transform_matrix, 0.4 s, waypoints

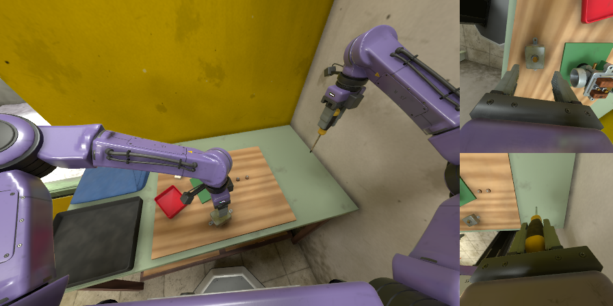R 528 -360 328, 0 0 -100, 31 -95 0, 30. L 358 16 138, 0 0 -100, 95 31 0, 67. Base. Camera 129 -6 639, 67 -4 -74, -7 -100 0
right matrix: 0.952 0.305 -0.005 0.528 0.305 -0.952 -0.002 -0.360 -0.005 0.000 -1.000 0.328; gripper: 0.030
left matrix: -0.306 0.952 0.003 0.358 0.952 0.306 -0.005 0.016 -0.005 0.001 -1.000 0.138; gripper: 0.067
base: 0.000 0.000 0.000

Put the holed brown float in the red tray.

right matrix: 0.952 0.305 -0.005 0.528 0.305 -0.952 -0.002 -0.360 -0.005 0.001 -1.000 0.328; gripper: 0.000
left matrix: 0.047 0.999 0.003 0.383 0.999 -0.047 0.002 0.022 0.002 0.003 -1.000 0.173
